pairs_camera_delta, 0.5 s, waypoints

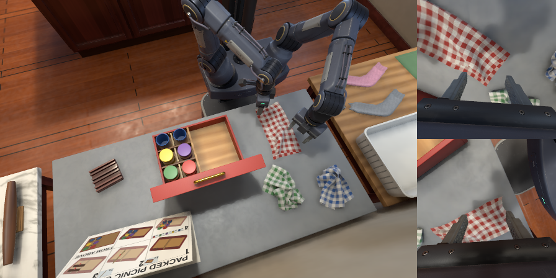R 225 -150 925, 8 36 93, 12 -93 35, 70. L 371 -21 871, -5 41 91, 67 69 -27, 70. Base. Camera 1730, -2 -38 -93

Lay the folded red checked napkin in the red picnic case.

R: position x=+21 y=+80 z=-38 rotation rx=-1.4 ry=-4.3 rz=-24.7 | L: position x=+55 y=-101 z=+35 rotation rx=-3.3 ry=+5.7 rz=+24.1 | base forward=+0 left=+0 turn_left=+0.0
